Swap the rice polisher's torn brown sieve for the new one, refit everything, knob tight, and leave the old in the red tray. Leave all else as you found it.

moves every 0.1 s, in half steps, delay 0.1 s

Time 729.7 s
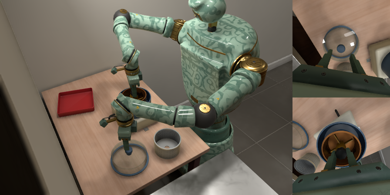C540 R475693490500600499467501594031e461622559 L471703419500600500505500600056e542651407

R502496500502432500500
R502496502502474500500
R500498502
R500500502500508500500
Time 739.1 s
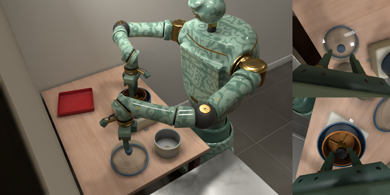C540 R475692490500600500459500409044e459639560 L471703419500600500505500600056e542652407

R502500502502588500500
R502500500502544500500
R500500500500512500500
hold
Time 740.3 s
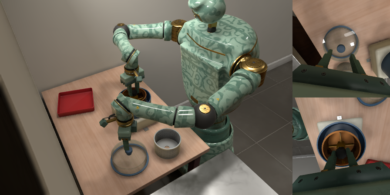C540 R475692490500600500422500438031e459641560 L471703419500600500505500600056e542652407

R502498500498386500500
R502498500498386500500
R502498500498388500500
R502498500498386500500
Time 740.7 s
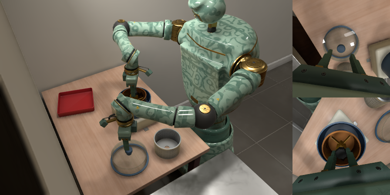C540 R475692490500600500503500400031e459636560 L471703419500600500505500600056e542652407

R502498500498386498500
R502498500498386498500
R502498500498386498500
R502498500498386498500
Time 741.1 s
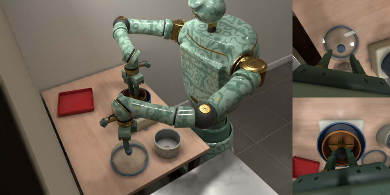C540 R475692490499600500569501428031e459632560 L471703419500600500505500600056e542652407

R502498500498386498500
R502498500500388498500
R502498500500388498500
R502498502500386498500
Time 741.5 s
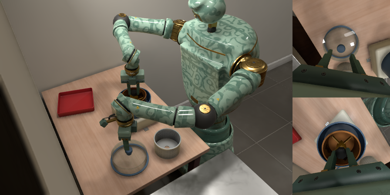C540 R475692490499600500599501513031e460628560 L471703419500600500505500600056e542652407

R502498502500386498500
R502498502500388498500
R502498500500388498500e505480495
R502498500500386498500
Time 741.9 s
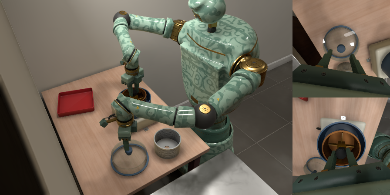C540 R475692490499600499557501582031e461625560 L471703418500600500505500600056e542652407

R502498500502386498500
R502498502502386498500
R502498500502386498500
R502498500502384500500
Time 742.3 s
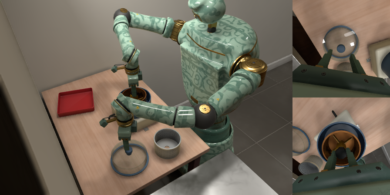C540 R475692490500600499477501597031e462621560 L471703419500600500505500600056e542652407

R500498500502412500513
R500498500502456500500
hold
R502498502
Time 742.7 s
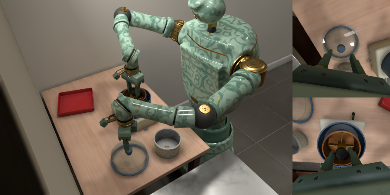C540 R475692490500600500425500566044e462619559 L471703419500600500505500600056e542652407

R502498502500526500500
R502498500500570500500
R500500500500602500500
R500500500500612500500
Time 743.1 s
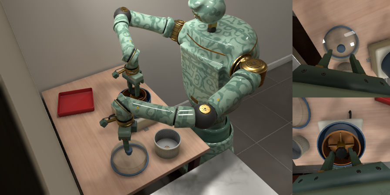C540 R475692490500600500442500581044e462620559 L471703419500600500505500600056e542652407

R500500500500614500500
R502498500500614500500
R502498502500614500500
R502500502500612500500
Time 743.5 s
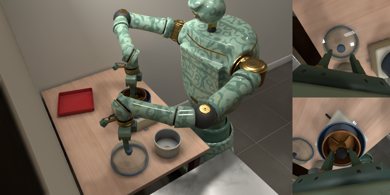C540 R475692490500600500521500598044e461623559 L471703419500600500505500600056e542652407

R502500500502614500500
R502498500502614500500
R502498500500614500500
R500500500500614502500
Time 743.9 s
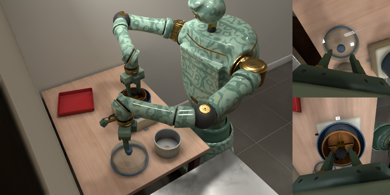C540 R475692490500600500587499550044e460626560 L471703419500600500505500600056e542652407

R500500500500614502500
R502498500500612500500
R502500500500614500500
R500500500502614500500
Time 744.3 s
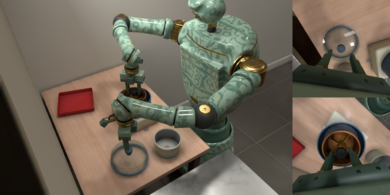C540 R475692490500600500595500469044e460630560 L471703419500600500505500600056e542652407

R502500500502614500500
R502498500500614500500
R502498502500614500500
R502500502500614500500e500514500
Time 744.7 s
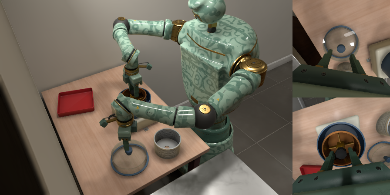C540 R475692490500600500541500409044e459634560 L471703419500600500505500600056e542652407

R502500500502614502500
R502498500502614500500
R500500500500612500500
R500500500500614500500
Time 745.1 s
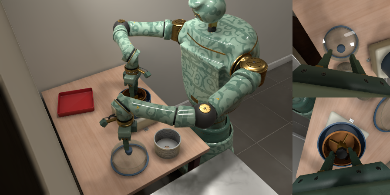C540 R475692490500600500460500408044e459637560 L471703419500600500505500600056e542651407

R502500500500590500500
R502498500500544500500
hold
hold
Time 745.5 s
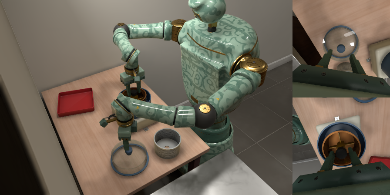C540 R475692490500600500415500447044e459642560 L471703419500600500505500600056e542651407

R502500500500500500460
R502500500500500500460
R502500500500500500465
hold
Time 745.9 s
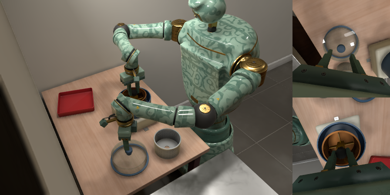C540 R475692490500600500414500449031e459642560 L471703419500600500505500600056e542651407

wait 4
R502498500500452500500
R502498500500406500500
R502498500500388500500
R502498500500386500500
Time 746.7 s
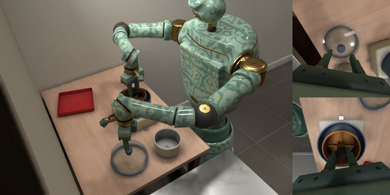C540 R475692490500600500428500431031e459639560 L471703419500600500505500600056e542651407

R502498500500384500500
R502498500500386500500
R502498500500388500500
R502498500498384500500
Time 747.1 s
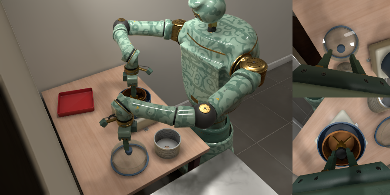C540 R475692490500600500513500401031e459634560 L471703419500600500505500600056e542651407

R502498500498386500500
R502498500500388500500
R502498500500386500500
R502498500498386498500
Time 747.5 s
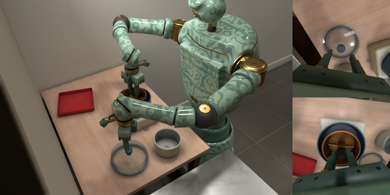C540 R475692490499600500583501444031e460630560 L471703419500600500505500600056e542651407

R502498500500384498500
R502498500500386498500
R502498500498388498500
R502498500500386498500
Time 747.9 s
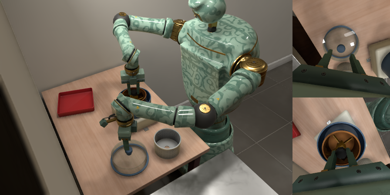C540 R475692490499600500597501523031e460626560 L471703419500600500505500600056e542651407

R502498500500386498500
R502498500500384498500
R502498500500388498500
R502498500500386498500
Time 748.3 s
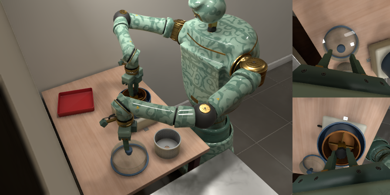C540 R475692490499600500547501588031e461623560 L471703419500600500505500600056e542651407

R502498500500388498500
R502498500500386498500
R502498500502386500500
R502498500502394500513
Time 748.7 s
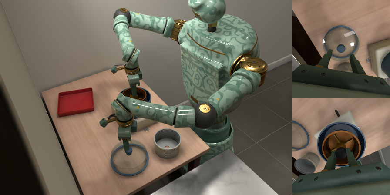C540 R475692490500600499467501594031e462621559 L471703419500600500505500600056e542651407

R502498500502434500500
R500498500500474500500
R500498502
R500498502500508500500
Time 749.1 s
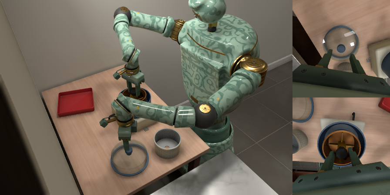C540 R475691490500600500425500566044e462619559 L471703418500600500505500600056e542651407

R502498500502548500500
R502500500502590500500
R502500500500610500500
R500500500500612500500e498508502
